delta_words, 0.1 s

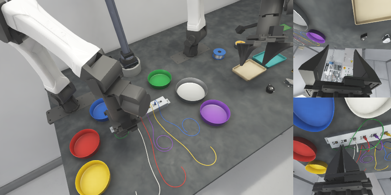R -130 502 297, 4 100 -9, 89 1 46, 4. L 336 426 468, -6 83 -56, 100 8 1, 75. Camera 539, -7 78 62, 100 9 0

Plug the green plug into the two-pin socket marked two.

R left 1 up 2 near 2 tipaway 1 tipleft 1 close 4
